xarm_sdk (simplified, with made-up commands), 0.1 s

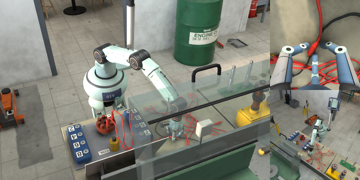R 595 220 15, -2 -3 -100, -80 59 -1, 35, tips 0 -26 147, 23 13 147, -21 13 146. Base. Camera 1617 -423 1280, -74 29 -60, 38 92 -3
arm.set_servo_cartesian([595.4, 220.1, 14.7, -179.7, -2.3, -126.5])
arm.set_gripper_position(211)
arm.move_thumb(0.0, -26.0, 146.6)
arm.move_index(22.7, 13.0, 146.9)
arm.move_middle(-21.3, 12.6, 145.7)
base.move(0.0, 0.0, 0.0)

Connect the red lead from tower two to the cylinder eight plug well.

arm.set_servo_cartesian([595.1, 219.6, 12.2, -179.8, -2.5, -126.4])
arm.set_gripper_position(157)
arm.move_thumb(0.0, -21.0, 146.7)
arm.move_index(17.8, 10.0, 146.9)
arm.move_middle(-19.4, 10.6, 146.7)
